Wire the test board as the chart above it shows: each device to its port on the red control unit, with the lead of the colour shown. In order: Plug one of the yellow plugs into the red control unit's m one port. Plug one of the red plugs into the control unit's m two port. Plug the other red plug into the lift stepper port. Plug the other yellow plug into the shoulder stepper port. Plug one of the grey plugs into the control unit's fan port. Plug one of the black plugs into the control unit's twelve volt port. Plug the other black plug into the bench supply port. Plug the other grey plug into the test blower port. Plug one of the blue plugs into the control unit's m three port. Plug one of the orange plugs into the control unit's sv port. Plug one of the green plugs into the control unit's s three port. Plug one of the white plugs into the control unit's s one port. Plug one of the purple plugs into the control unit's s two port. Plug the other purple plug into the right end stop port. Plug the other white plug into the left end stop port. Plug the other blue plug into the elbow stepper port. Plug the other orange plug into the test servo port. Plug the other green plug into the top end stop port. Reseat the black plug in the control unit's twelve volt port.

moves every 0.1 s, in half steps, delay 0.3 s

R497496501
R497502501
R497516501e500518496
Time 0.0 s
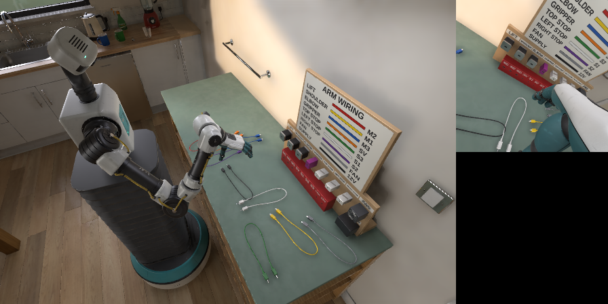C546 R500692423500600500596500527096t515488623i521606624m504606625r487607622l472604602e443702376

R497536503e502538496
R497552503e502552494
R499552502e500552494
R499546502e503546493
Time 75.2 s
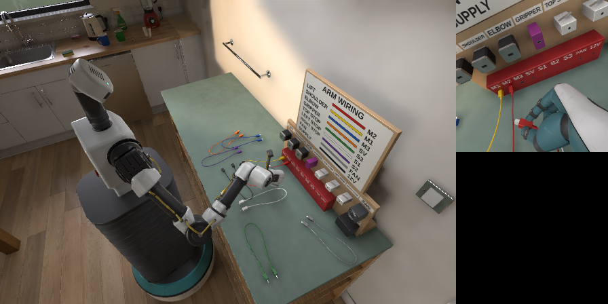C546 R541734435481561577593535495001t516534624i517556626m506545563r490543556l478541551e461721356

R498494506502504505500
R497494512503508512500
R494490524507512525500
R492486534511518535500
R491484542514524545500
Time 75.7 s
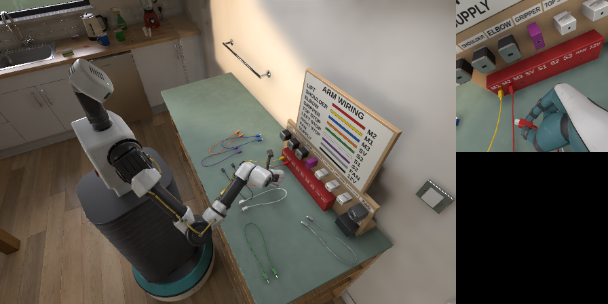C546 R541734435481560578592538494001t516534624i517556626m506545563r490543556l478541551e461721357

R489484545515526547500
R489482545514526549500
R488482545514526549500
R488482545515526552500
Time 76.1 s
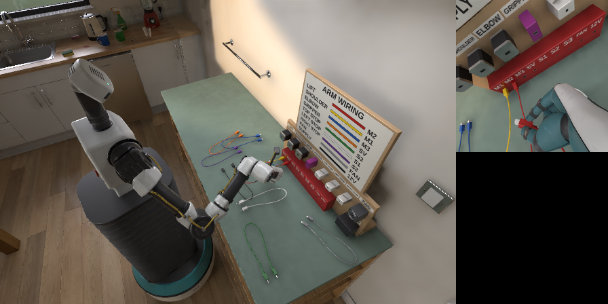C546 R540732443478547586578562486001t516534624i517556626m506545563r490543556l478541551e464723367

R487484547516526550500
R487482547514526549500
R487482547514528549500
R487482547514526549500
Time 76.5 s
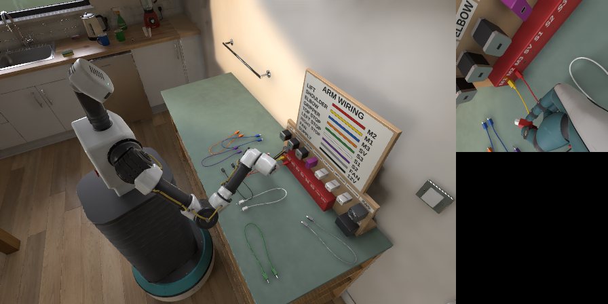C546 R538728452481529594548586483001t516534624i517556626m506545563r490543556l478541551e467722377

R487482547516526550500
R492484544514524545500
R500492541512522540500
R512498538509516530500
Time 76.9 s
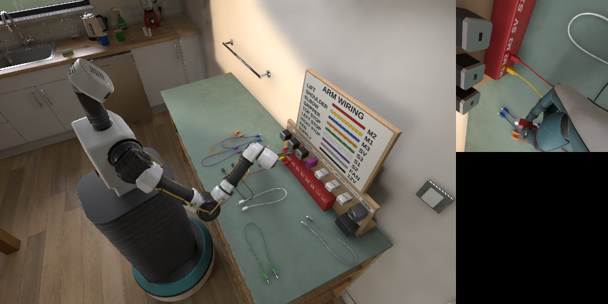C546 R537724463493513599511599488001t516534624i517556626m506545563r490543556l478541551e468722385

R520504530506510518500
R520504519
R513504510
R505500504500500500500
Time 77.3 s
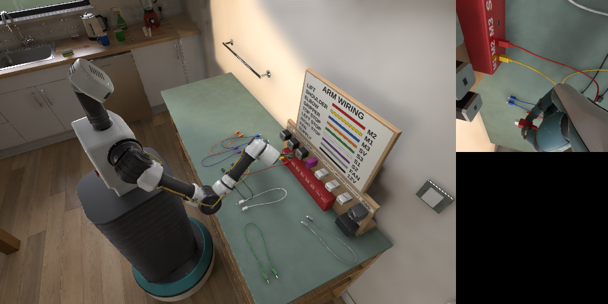C546 R539723471504504600485599496001t516534624i517556626m506545563r490543556l478541551e470720392

hold
R498496499
hold
hold
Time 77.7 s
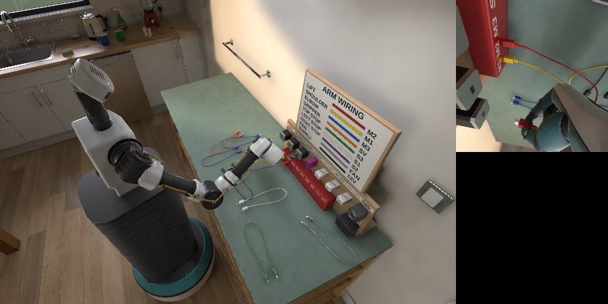C546 R542725473505504600483598497001t516534624i517556626m506545563r490543556l478541551e471719394

hold
R507496505499500497500
R516496509497500497500
R528496516495500496500
R540496519492502494500
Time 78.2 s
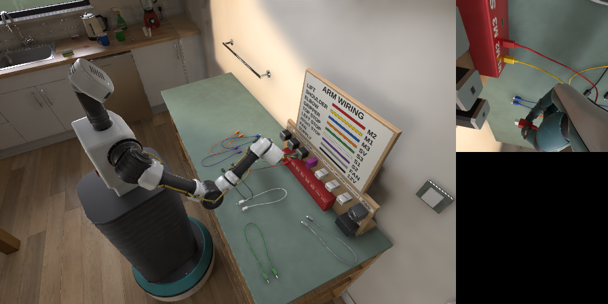C546 R543725473506504600483599497001t516534624i517556626m506545563r490543556l478541551e471718394

R543496522492502492500
R537496520494502493500
R524496515
R514496508
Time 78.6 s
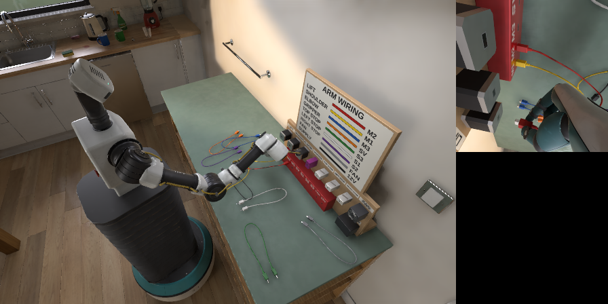C546 R551725476506508599487599493001t516534624i517556626m506545563r490543556l478541551e475712402

R507496503498500499500
R506496502
R503494503
R503496503
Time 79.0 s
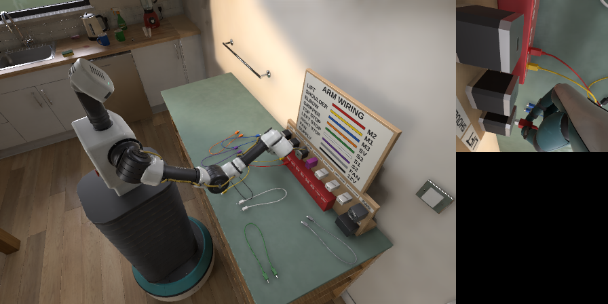C546 R555725478506510599488599491001t516534624i517556626m506545563r490543556l478541551e478708406

hold
hold
hold
R502494505
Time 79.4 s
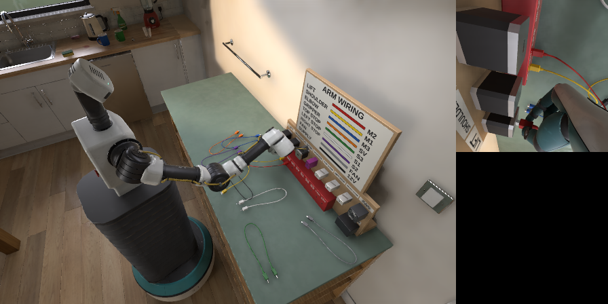C546 R556725478506510599488599491001t515535624i517556626m506545563r490543556l478541551e478706407

R506494507
R507492509
R509490510t508528488i506469483
R510490513
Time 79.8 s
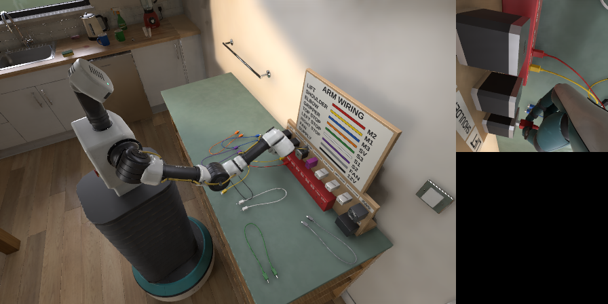C546 R556725478506510599488599490000t514535623i517556626m506545563r490543556l478541551e479705407

R510488513501502498500
R508490512
R507490509
hold
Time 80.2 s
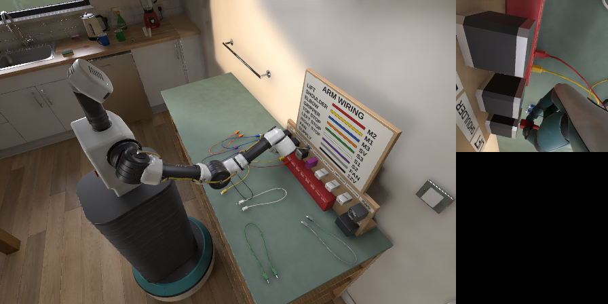C546 R558725479506511599488599490000t514536623i516557626m506545563r490543556l478541551e480703409

hold
Rt509525489
hold
hold
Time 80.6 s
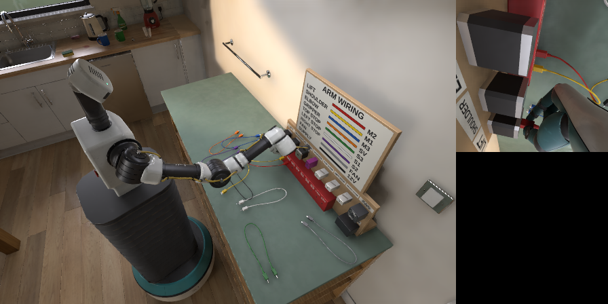C546 R558725479506511599488599490000t514536623i516557626m506545563r490543556l478541551e480703409

R501490507t507520493i505475489
R498490506t502507498i501491497
R497490503t500499500i500501500
R495490502t500497500i500503500
Rt500494500i500504499
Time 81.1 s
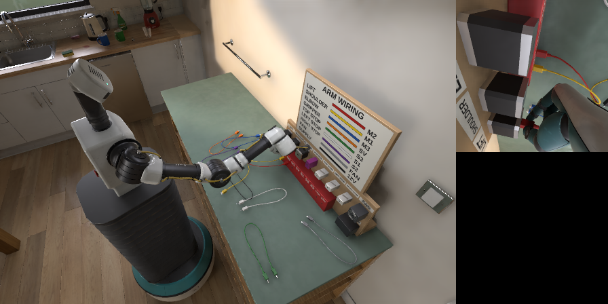C546 R558725479507511599488599490000t514536623i516558626m506545563r490543556l478541551e480704409

Rt501490501i500508499m500498503r500498503l500499502
Rt501494501i499507498m500497505r501497504l501498505
R496496500m500499507r500499505l500499504
Ri499500500m500500504r500500503
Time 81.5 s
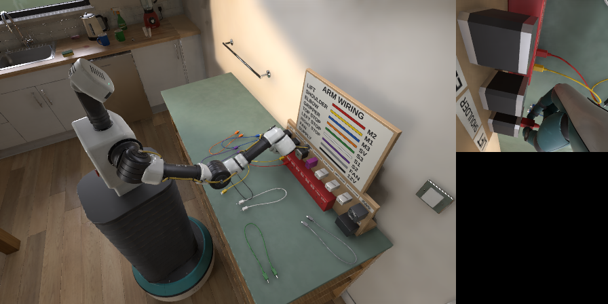C546 R558724480507510599488599491007t514532623i516563626m506545563r490543556l478541551e479704408

Ri500498501m500500503r500500502l500500502
Rm500500502r500500502
R496496498t500499500i500499500m500500502r500500502
R496496494m500500502r500500502l501500502
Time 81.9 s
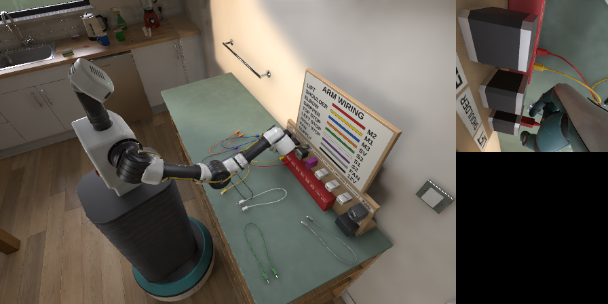C546 R558724480507510599488599491013t515527624i515568625m506543570r490541561l478540556e479704408

R495492485m500500502r500500502
R494484474r500500502
R491468466m500501502r500500502l500500501
R486446461l500499501
